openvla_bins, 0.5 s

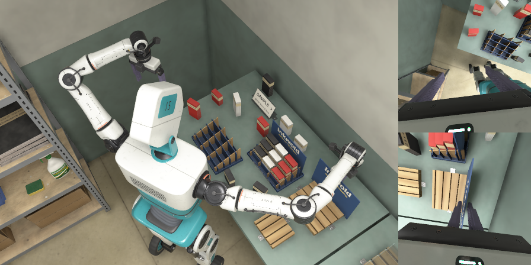R 590 213 1636, 5 55 84, 85 -46 25, 18. L -211 -218 1702, 8 53 84, 85 41 -34, 128. Base. Camera 1716, -8 -53 -84

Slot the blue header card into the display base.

130 145 154 128 128 128 36 128 128 128 128 128 128 255 128 128 128
